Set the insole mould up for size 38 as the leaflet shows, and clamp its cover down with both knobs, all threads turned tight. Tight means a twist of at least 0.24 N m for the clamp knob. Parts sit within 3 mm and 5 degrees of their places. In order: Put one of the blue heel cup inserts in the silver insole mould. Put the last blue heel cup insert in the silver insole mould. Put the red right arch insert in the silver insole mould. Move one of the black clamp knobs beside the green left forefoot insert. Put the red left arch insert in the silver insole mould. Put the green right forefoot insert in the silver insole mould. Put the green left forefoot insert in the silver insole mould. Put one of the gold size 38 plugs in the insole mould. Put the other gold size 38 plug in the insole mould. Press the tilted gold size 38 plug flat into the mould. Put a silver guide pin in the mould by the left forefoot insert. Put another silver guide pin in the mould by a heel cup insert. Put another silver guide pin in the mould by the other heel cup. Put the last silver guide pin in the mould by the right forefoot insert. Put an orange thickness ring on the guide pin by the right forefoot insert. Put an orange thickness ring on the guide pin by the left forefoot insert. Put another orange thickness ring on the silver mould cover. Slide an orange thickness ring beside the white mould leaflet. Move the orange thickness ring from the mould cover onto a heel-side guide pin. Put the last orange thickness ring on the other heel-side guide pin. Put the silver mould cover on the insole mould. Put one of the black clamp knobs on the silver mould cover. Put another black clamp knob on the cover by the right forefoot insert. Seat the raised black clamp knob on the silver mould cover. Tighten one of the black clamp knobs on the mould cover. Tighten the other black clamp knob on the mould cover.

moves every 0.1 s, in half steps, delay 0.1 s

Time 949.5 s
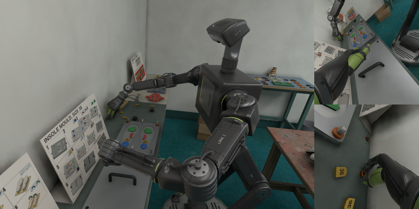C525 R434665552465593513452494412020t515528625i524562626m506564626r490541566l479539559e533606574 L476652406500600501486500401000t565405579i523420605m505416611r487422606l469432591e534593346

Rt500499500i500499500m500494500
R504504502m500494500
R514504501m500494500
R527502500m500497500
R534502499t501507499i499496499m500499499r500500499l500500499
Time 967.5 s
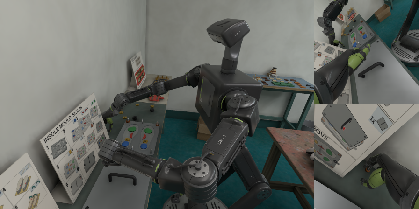C525 R433661502500600500400500503035t515522624i524572626m506572625r490540566l479539560e516611553 L476652406500600501486501401000t565405579i523420605m505416611r487422606l469432591e534593346

hold
R503494500
R503480500
R501460501500506500500
R501434501500520500500e485474498
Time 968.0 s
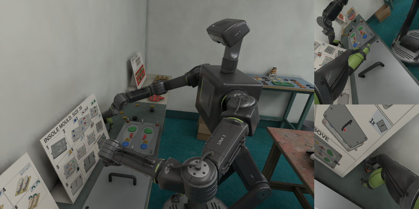C525 R434660502500600500400500503035t515522624i524572626m506572625r490540566l479539560e516611553 L476652406500600501486501401000t565405579i523420605m505416611r487422606l469432591e534593346

R503412503500534500500
R507394507500548500500
R515386511500560500500
R529388523501566501500
R541402536500566500500e477464486
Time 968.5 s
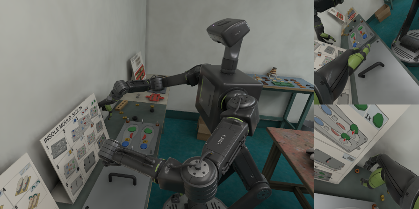C525 R435637503500600500407500537035t515522624i524572626m506572625r490540566l479539560e510603550 L476652406500600501486501401000t565405579i523420605m505416611r487422606l469432591e534593346

R556438550501558499500
R562474557501548499500e510488526
R556494550501534499500e514480536
R538498536500520497500e510468534
R520500519500510497500e505472523
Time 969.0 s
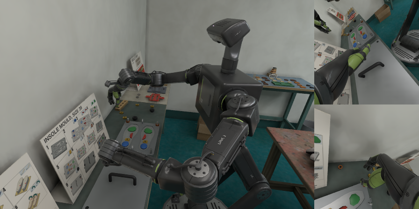C525 R448623515499600500435499576035t515522624i524572626m506572625r490540566l479539560e510597554 L477652406500600501486501401000t565405579i523420605m505416611r487422606l469432591e534593346

R508498506e501488507
R504498499500500500500
hold
hold
R501498501
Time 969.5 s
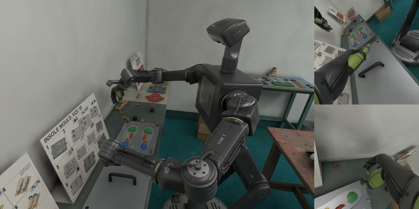C525 R451623517500600500438500579035t515522624i524572626m506572625r490540566l479539560e511594557 L476652406500600501486501401000t565405579i523420605m505416611r487422606l469432591e534593346

hold
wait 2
R491518490504490504500t500502500i500498500m500499500e497492500
R477540480511476509500t500504500i500497500m500498500r500500498l500500498e497498497
R463562471516460518500t500502500i500498500m500499500r501500500l501500500e502514496
R456578464520446525500t500503499i500498499m500498499r500500499l500500499
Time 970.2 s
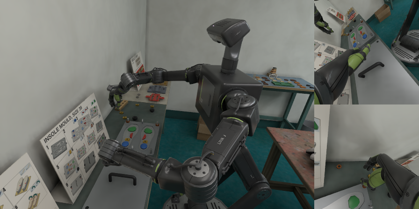C525 R447629514495600505430493571030t515525624i524569626m506570625r490540565l479539559e510593557 L477652406500600501486501401000t565405579i523420605m505416611r487422606l469432591e534593346

R455586462520438531500t500499500i500500499m500499500r500500501l500500501
R459586467517436536500i500501500
R472588475511442533500
R484586485507452529500
R495570491503468519500
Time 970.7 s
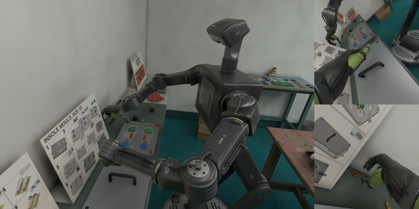C525 R435652506464593510410463524030t515524624i524570625m506569625r490540566l479539560e515602559 L476652406500600501486501401000t565405579i523420605m505416611r487422606l469432591e534593346

R501548499501482510500
R503524500
hold
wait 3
Rt497501500i500503500m499502500
Rt498505499m499503501
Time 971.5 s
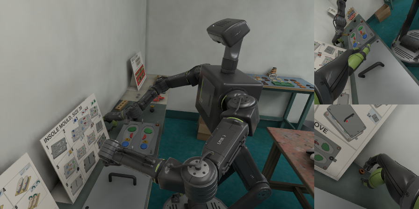C525 R434661505457590506411456513031t515524624i524570625m506569625r490540566l479539560e519608560 L476652406500600501486501401000t565405579i523420605m504416611r487422606l469432591e534593346

Rt499506499
Rt501506499i499503501m499503501
Rt501505499m499503501
Rt501505499i499503501
Rt501505498i499503500m500503500
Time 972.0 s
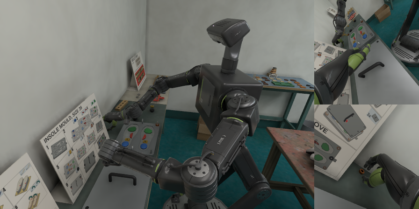C525 R434661505457590506411456513028t514532623i523575626m505574627r490540566l479539560e519608560 L476652406500600501486501401000t565405579i523420605m505416611r487422606l469432591e534593346

Rt501505498i499503500m500503500
Rt501505498i499503500
Rt501505498i499503500m500503500
Rt501505498i499503500
Rt501505498i499503500m500503500
R501502501t501505498i499503500m500503500
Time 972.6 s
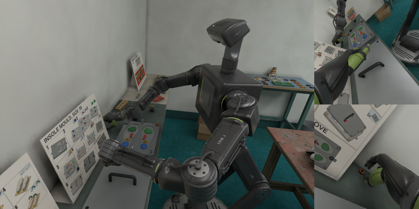C525 R434661505457590506411456513024t516540620i521580626m505579627r490540566l479539560e519608560 L476652406500600501486501401000t565405579i523420605m505416611r487422606l469432591e534593346

R496520501t501505498i500503500
R491538502t501505498i500503500m500503501
R494540503t501505497i500503500m500503500
R500532500t501505497i500503500m500503500
R503524500t501505497i500503500m500503500e498510489
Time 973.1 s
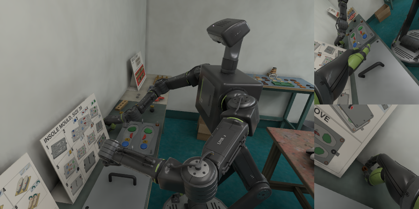C525 R432667506457590506411457513021t517548616i521585626m505583627r490540566l479539560e519611558 L476652406500600501486501401000t565405579i523420605m505416611r487422606l469432591e534593346

R503522500t501505497i500503500m499503500e498506491
R503522500t501505497i500503500m499503500e498506491
R504520499t501504497i500503500m500503500
R513510499t501500500
R526508498t501499501i500503500m501503500
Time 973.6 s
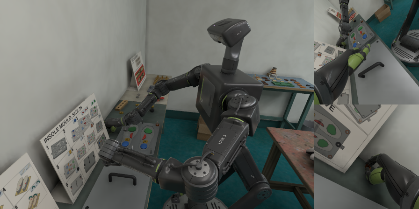C525 R432671506456589506411455513017t519558609i521591626m503590626r490540566l479539560e519612556 L477652406500600501486501401000t565405579i523420605m504416611r487422606l469432591e533593346

R541504495i500503500m501503500
R551502494i500503500m501502500
R547502495i500503500
R536502498i500503499m500501499
R523500495t500497501
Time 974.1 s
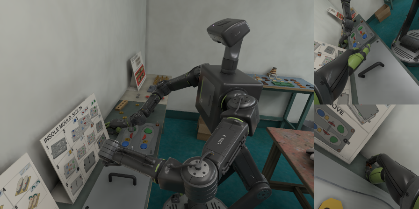C525 R440672505456590506411456513020t521561608i521597626m505596627r490540566l479539560e523614559 L477652406500600501486501401000t565405579i523420605m505416611r487422606l469432591e534593346

R517492495t500496502i500502499m499502499
R516472497i500500501m499502500e495488507
R513454496i500499501m500503500e494480511
R506450500i500501500e495480510
R497456500t499499501i500501500e495482507
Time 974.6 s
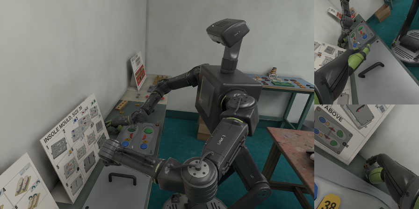C525 R443667504457590506411457513024t521560609i521599626m504599626r490540566l479539560e523611562 L477652406500600501486500401000t565405579i523420605m505416611r487422606l469432591e534593345

R497474500
Rt499500500i500501500
hold
hold
Ri500501500
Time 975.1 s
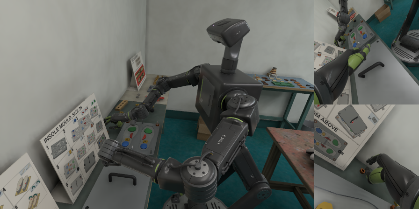C525 R443661504457590506411457513026t520559610i521601626m504600626r490540566l479539560e522609563 L476652406500600501486501401000t565405579i523420605m505416611r487422606l469432591e534593346

R501498501
Ri500501500
hold
R500498500t497477512i503497500m502495500
R491496502499498490500t495463515i503490500m502489500
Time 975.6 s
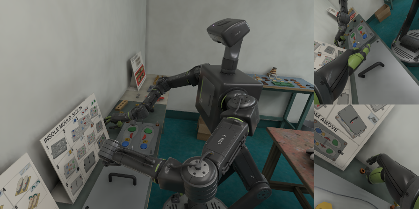C525 R443661504457590506411456513027t520558610i521602626m504600626r490540566l479539560e522609563 L476652406500600501486501401000t565405579i523420605m505416611r487422606l469432591e534593346

R481494506497494479500i502489500m501489500
R471492510498492464500i500490500m500488500
R466490510498490456500i500490500m500488500
R466488507496488457500i500490500m500488500
R471492507496490463500i500490500m500489500
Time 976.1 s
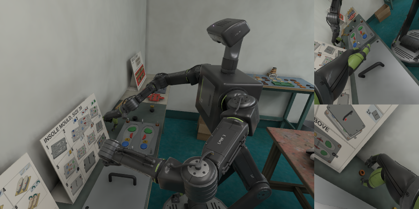C525 R437660506483599502402483507045t515523624i524584626m506581626r490540566l479539560e518602562 L476652406500600501486501401000t565405579i523420605m505416611r487422606l469432591e534593346

R483500505498494474500i500489500m500494500
R490506501498496486500i500500499m500499500
R497506503t500504499i500500499m500498499r500500498l500500498
Rt500501500i500497500r499500500l501500500
Rt500502499i500494500m500497499r500500499l501500499
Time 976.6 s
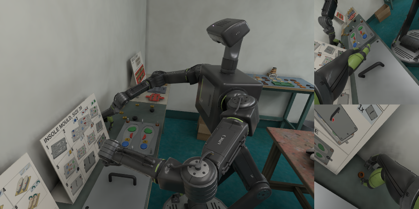C525 R433661507499600500400499503035t515524624i524577625m506572625r490540565l478539559e513598558 L476652406500600501486501401000t565405579i523420605m505416611r487422606l469432591e534593346

Rt500501500r500501498l500501498
Rt500498501m500500501r500500501l500500501
R501498499501500499500t500497501
hold
hold
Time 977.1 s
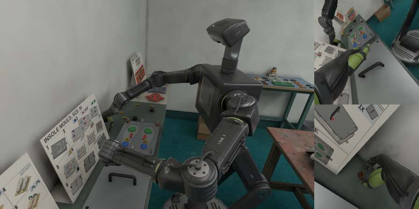C525 R433661506500600500400500503033t515523625i524571625m506571626r490540566l479539560e513598558 L476652406500600501486501401000t565405579i523420605m505416611r487422606l469432591e534593346

R504510499t500506500i500496501m500494500
R504520496e496504493
R504524496t500506500i500495500m500494500
R501518499t500505500i500492500m500494500
Rt500505500m500494500
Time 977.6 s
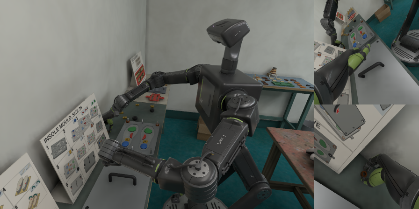C525 R434665506500600500400500503022t515529625i524566626m506564626r490540566l479539560e512599557 L476652406500600501486501401000t565405579i523420605m505416611r487422606l469432591e534593346

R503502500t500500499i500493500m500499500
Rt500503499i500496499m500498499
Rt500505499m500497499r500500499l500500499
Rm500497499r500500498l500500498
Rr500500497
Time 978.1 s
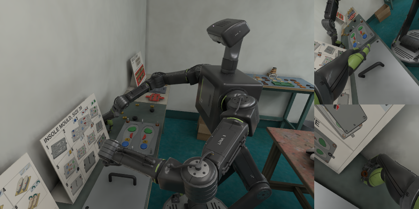C525 R433666506499600500400499503018t515529625i524561626m506562626r490540565l478539559e512599557 L476652406500600501486501401000t565405579i523420605m505416611r487422606l469432591e534593346

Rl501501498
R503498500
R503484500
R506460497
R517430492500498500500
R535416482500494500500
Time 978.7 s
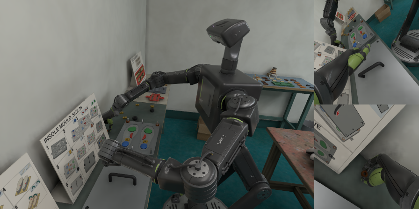C525 R434663506500600500400500503018t515529625i524561626m506562626r490540563l479540557e512598558 L476652406500600501486501401000t565405579i523420605m505416611r487422606l469432591e534593346

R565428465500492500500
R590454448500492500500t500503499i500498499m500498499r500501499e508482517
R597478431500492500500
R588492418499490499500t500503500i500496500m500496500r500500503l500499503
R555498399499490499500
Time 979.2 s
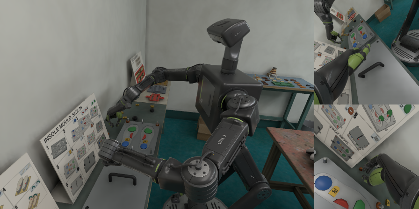C525 R451648495499600500400499496009t515535624i524558625m506559624r490541562l479540557e514593562 L477652406500600501486501401000t565405579i523420605m505416611r487422606l469432591e534593346

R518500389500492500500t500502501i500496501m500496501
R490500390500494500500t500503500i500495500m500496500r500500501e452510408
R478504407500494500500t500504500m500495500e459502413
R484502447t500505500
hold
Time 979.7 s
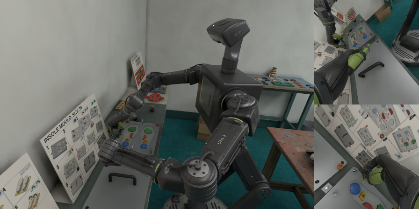C525 R455649468500600500401500489000t515539624i524552625m506552625r490540566l479539560e504596544 L476652406500600501486501401000t565405579i523420605m505416611r487422606l469432591e534593346

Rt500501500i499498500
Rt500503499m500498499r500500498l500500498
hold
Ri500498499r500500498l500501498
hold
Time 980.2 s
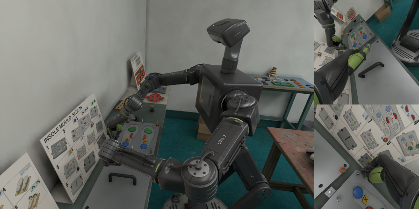C525 R455649466499600500401499489000t515541624i523551626m506550625r490540564l478539558e503597542 L477652406500600501486501401000t565405579i523420605m505416611r487422606l469432591e534593346

Rr500500499l501500499
hold
R506498483500498500500t500500499i500501500m500501500
R511498455500494500500t500492500i501510501m501510500r500500501l500500501
R515510430500488500500t500484500i501517500m500513499r500500502l500500502
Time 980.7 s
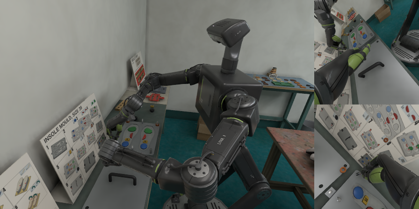C525 R455649463500600500401500488000t515540624i524551626m506551625r490540563l479539557e502597538 L477652406500600501486501401000t565405579i523420605m505416611r487422606l469432591e534593346

R517528420500484500500t500483500i501518499m500518500r500500502
R516544440500486500500t500489500i499512499r500500502l500500502
R510548472500490500500e501520475
R504534496
hold
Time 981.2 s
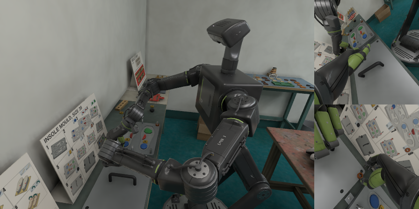C525 R458658449500600501403500477033t515523624i524571625m506571625r490540566l479539560e501602528 L476652405500600501486501401000t565405579i523420605m505416611r487422606l469432591e534593346

hold
hold
hold
R501498501
hold
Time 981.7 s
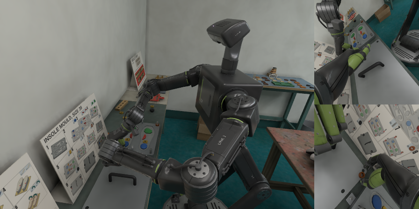C525 R458659449500600501403500477034t515522624i524571625m506571625r490540566l479539560e502602528 L476652406500600501486501401000t565405579i523420605m505416611r487422606l469432591e534593346

hold
R503510503t500505500i500496500m500496500
R503520503
R503524503m500496500
R500520503t500502500i499500500m500499500r500500499l500500499
R503514503t500502500i499500500r500500498l500500498
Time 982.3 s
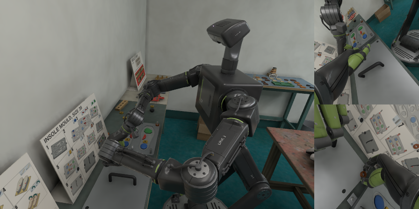C525 R458663449500600500403500477025t515527624i524568625m506567625r490540566l479539560e502604528 L477652406500600501486501401000t565405579i523420605m505416611r487422606l469432591e534593346

Rt500501500i500500501m500499500r499500500l501500500
Rt500502500i501499500r500500499l501500499
Rt500499500r500500501l500500501
Ri500498500
Ri500499500m500501500
hold
Rt500499500
Rt500504500i500496500m500496500
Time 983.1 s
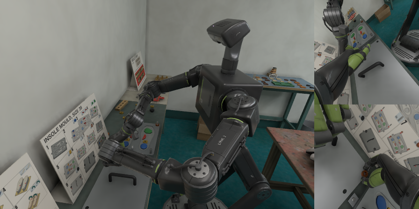C525 R458665449500600500403500477024t515528624i524566625m506567625r490540566l478539560e503605528 L476652406500600501486501401000t565405579i523420605m505416611r487422606l469432591e534594346

R500498503
Ri500496500m500495500
R500498503t500499500i500495500m500495500
Rt501503499i500499499m500499499
Rt501504499m500500499r500500498l501500498
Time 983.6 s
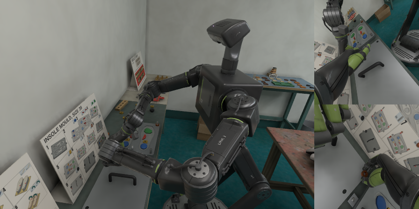C525 R458665449500600500403500477019t515528624i524561625m506562625r490540566l478539560e503605528 L476652406500600501486501401000t565405579i523420605m505416611r487422606l469432591e534594346

Rt501506499i499499499m500499499r500500497
Rt500506499i499498500l501500497
Rt500505499r500501498
hold
hold
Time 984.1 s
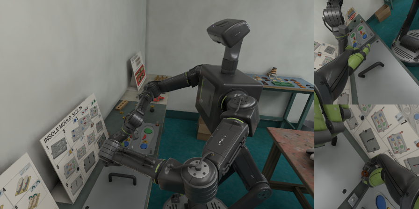C525 R458665449500600501403500477018t515530624i523562625m506563625r490541562l479539556e503605528 L477652406500600501486501401000t565405579i523420605m505416611r487422606l469432591e534593346

hold
R501482501
R501460504
R498432513e491466517
R494420527e490454528
R485438552e499462547
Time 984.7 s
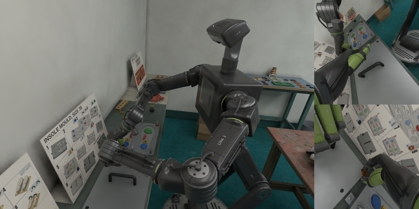C525 R458657450500600500403500477018t515530624i523563625m506563625r490541562l479539556e502602530 L476652406500600501486501401000t565405579i523420605m505416611r487422606l469432591e534593346

R481470571499498499500e510478561
R484500560
R491514535
R499514514
hold
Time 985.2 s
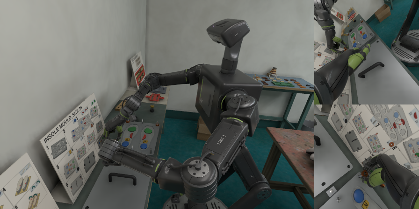C525 R454651463500600499403500476018t515530624i523563625m506563625r490541562l479539556e503597541 L476652406500600501486501401000t565405579i523420605m505416611r487422606l469432591e534593346

hold
hold
R501498501
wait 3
R503502500
R503506500
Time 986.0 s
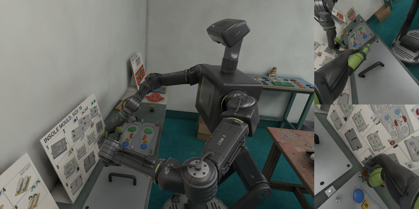C525 R454652463500600500403500476018t515530624i523563625m506563625r490541562l479539556e504597542 L476652406500600501486501401000t565405579i523420605m505416611r487422606l469432591e534593346

R503508500
R501508501
R503512503
R504516502
R503522500t499504499r500500499l500501499
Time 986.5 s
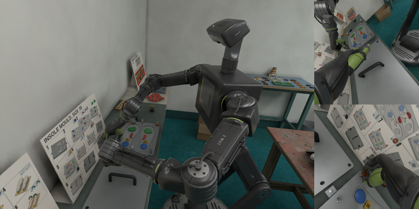C525 R454655463500600500403500476018t515530624i523563625m506563625r490541562l479539556e504599541 L476652406500600501486501401000t565405579i523420605m505416611r487422606l469432591e534593346

R501524501
R501522501
R503516500
R501508501
hold
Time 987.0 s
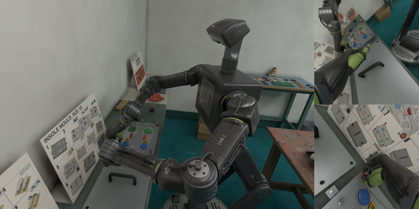C525 R454661463500600500403500476018t514530624i523562625m506563625r490541561l479540555e505602540 L476652406500600501486501401000t565405579i523420605m505416611r487422606l469432591e534593346

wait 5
Rt500502500i500499500m500499500
R501494501t500499500i500499500m500499500
R501478501t500498500i500502500m500502500
R501462504t500496500i500505500m500504500
R502452520500504500500t500493500i500509500m500508500r500500501l500500501e496472517
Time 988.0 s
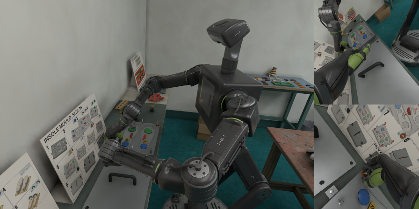C525 R454659463500600500403500476020t514528624i524563626m506563625r490541561l479540555e505601541 L476652406500600501486501401000t565405579i523420605m505416611r487422606l469432591e534593346

R502452541500510500500t501495500i500507500r500500502l500500502e503470533
R500464581500518500500r500499503e518476556
R500480616500524500500r500500502l500500502e534484577
R493490633500530500500r500500502e543486580
R482498629500530500500r500500502e541488566
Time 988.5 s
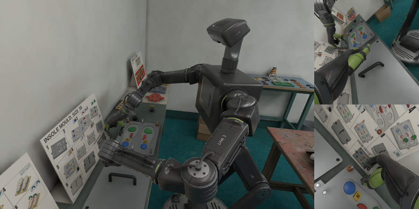C525 R454650483500600500400500491034t515522624i524571625m506571625r490540564l478540558e511595557 L476652406500600501486501401000t565405579i523420605m504416611r487422606l469432591e534593346

R454504595501526499500l500499501
R433516560501522499500
R448528526500514500500
R477538507501508501500l501500501
R496526498
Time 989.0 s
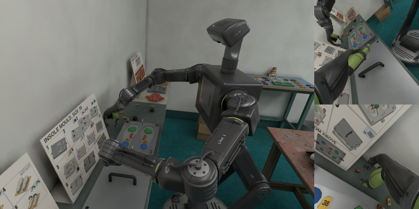C525 R442653501501600499401501510034t515522624i524571625m506571625r490540566l478539559e513595560 L476652406500600501486501401000t565405579i523420605m505416611r487422606l469432591e534593346

hold
hold
R503498500500500500500
hold
hold
hold
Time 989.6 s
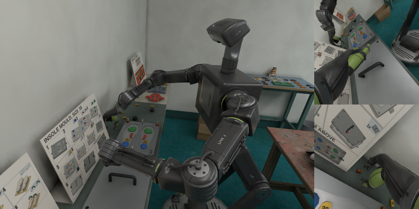C525 R442656501500600500401500512034t515522624i524571625m506571625r490540566l479539560e513597559 L476652406500600501486501401000t565405579i523420605m504416611r487422606l469432591e534593346

R497504500500484500500t500501500i500499500m500499500
R493512501500470500500t501504499i500498499m500498499r500500499l500500499
R494522503500478500500t500501500i500499500m500499500r499500500l500499500
R500524503500492500500t500503500i500498500m500498500r500500499l500500499
R503520500t500502500i500499500m500499500r500500498l500500498
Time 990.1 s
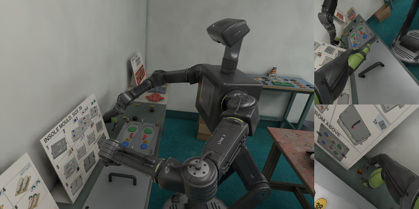C525 R440660501500600500400500497031t515524624i524570625m506570625r490540566l479539559e513597560 L476652406500600501486501401000t565405579i523420605m505416611r487422606l469432591e534593346

R504512499t500499500i501500500r500500501l500500501
R507506499t500499500i500501500r500500501l500500501
R511500501
R513498502
R514496501i500499500
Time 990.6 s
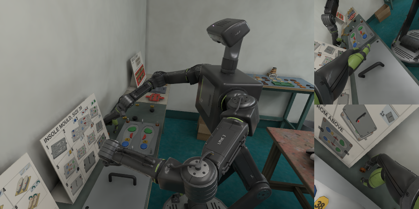C525 R442663501500600500400500497030t515524624i524570625m506569625r490540566l479539559e514599560 L476652406500600501486501401000t565405579i523420605m505416611r487422606l469432591e534593346

R515496502e503496506
R514498501e503494506
R508498500
R504496499
R500492497
